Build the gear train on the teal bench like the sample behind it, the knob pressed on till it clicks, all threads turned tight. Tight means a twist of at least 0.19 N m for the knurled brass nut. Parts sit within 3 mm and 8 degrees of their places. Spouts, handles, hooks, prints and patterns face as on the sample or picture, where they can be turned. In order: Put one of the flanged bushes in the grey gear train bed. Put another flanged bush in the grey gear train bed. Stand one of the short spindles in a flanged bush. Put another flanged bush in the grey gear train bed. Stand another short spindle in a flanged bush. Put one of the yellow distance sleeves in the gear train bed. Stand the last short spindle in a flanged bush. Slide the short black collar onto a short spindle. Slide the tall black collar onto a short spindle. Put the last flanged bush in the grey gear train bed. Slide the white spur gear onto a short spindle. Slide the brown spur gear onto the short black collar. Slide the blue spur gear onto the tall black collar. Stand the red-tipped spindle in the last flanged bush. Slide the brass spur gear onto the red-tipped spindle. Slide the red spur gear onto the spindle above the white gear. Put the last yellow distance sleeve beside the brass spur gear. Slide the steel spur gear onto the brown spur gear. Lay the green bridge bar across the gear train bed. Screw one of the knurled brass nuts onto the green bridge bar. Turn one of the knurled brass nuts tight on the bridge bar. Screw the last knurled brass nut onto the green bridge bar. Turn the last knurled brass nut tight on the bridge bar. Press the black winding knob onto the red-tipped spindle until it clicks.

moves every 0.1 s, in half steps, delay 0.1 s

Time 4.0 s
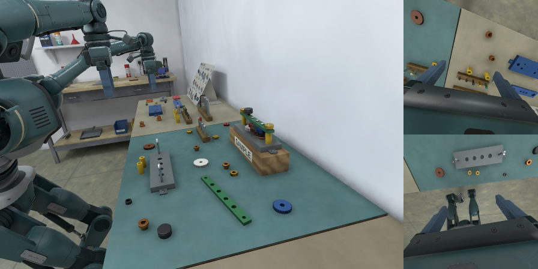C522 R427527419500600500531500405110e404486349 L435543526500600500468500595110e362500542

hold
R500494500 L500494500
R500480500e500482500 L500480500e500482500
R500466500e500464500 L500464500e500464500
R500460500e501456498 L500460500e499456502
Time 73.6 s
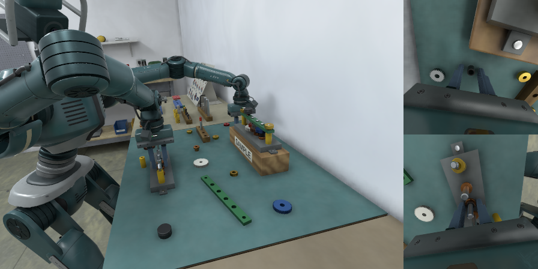C522 R459588408501600500402501478027e450503340 L536594482500600500403500478033e469520509

hold
L500500500500500500467
hold
hold
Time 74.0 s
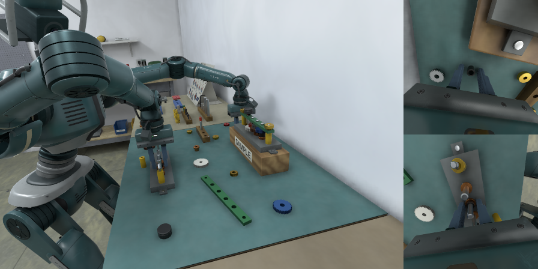C522 R459588408501600500402501478027e450503340 L536594482500600500403500478023e469520509

hold
hold
hold
R500498500 L500496500
R500480500e494484501 L500474500
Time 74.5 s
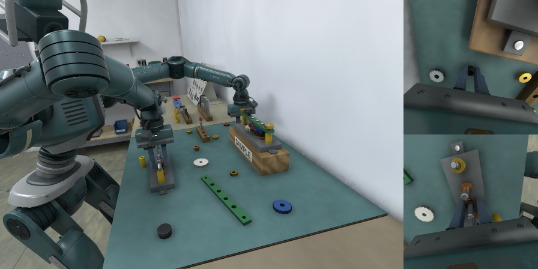C522 R459588408501600500402501478027e450503340 L536594482500600500403500478016e469520509

R500460500 L497448495
R501446498 L485424483
R505442494 L473410470
R522446476 L457416452
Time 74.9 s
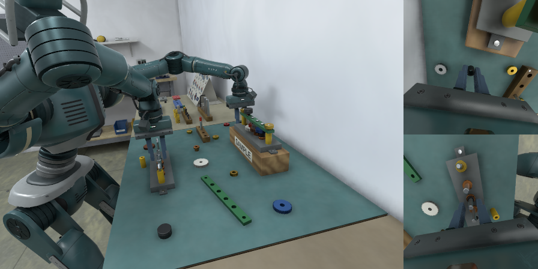C522 R459578407501600500402501478027e447497338 L533579479501600500403501478016e466513511

R538456453500500500539 L442434438
R553468435 L434458426
R563476425 L428474418
R568484419 L424488415e496474492
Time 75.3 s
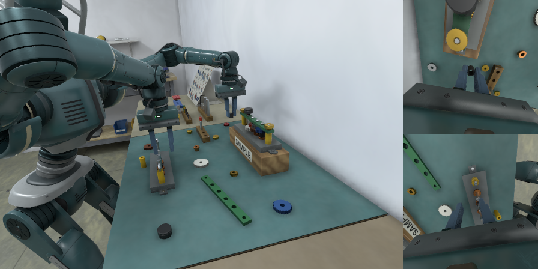C522 R469570395501600500402501478046e442497326 L519568464501600500403501478016e464506513

R568488419 L424494415e500474484
R568488419 L424498415
R568486419e483504473 L426500417
R568486419e488506480 L426502417
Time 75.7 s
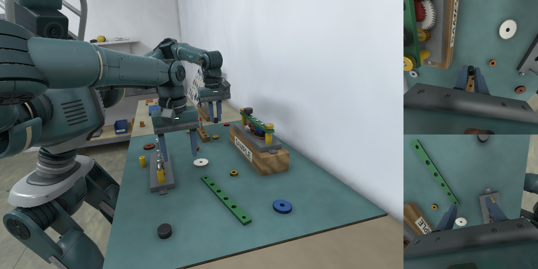C522 R484567377500600500402500478066e438500318 L503568446501600500403501478016e464501509

R568486419 L424500415
R565490424 L426500417
R561494428 L426500417
R547504445 L426500414
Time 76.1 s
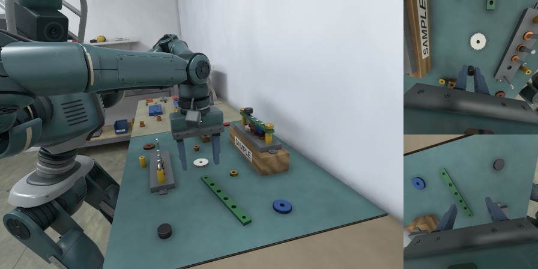C522 R497564360500600500402501478066e437503315 L487568428501600500403501478016e467498499

R531510466 L424500415e511478429
R514508486 L426502417e508478424
L428506418e507484421
L429512419e506492420
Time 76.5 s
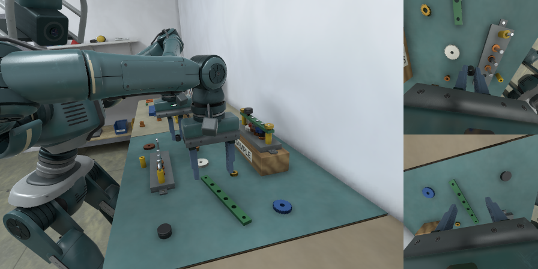C522 R501566355501600500402501478066e437504315 L471568410501600500403501478016e469494482

R500500500 L437518428e503498423
L457526452
L477528474
L492518491
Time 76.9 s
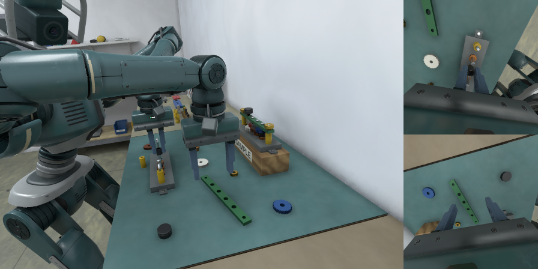C522 R501566355501600500402501478066e437504315 L461573399500600500402500478016e469494470

L498506499
hold
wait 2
L500504500
L501508498
